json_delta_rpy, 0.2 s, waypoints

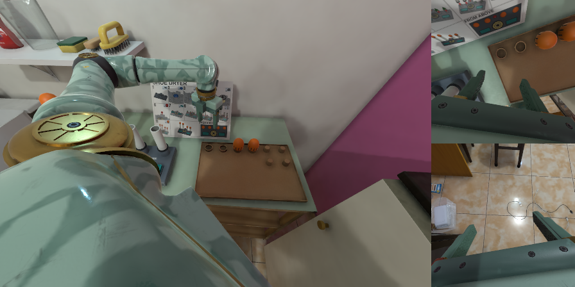R -203 -455 516, -41 -42 -81, -84 51 16, 110. L 393 447 985, -1 0 -100, 26 -97 0, 68. Base. Head 50 49. Camera 108 60 1394, 43 50 -75, 76 -65 0

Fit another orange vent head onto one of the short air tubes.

{"right": {"position": {"x": 0.0, "y": -0.1, "z": 0.0}}, "left": {"position": {"x": 39.5, "y": -30.7, "z": -20.4}, "rotation": {"roll": -0.3, "pitch": -0.4, "yaw": -5.5}}, "base": {"forward": 0.1, "left": 0.0, "turn_left": 0.0}}
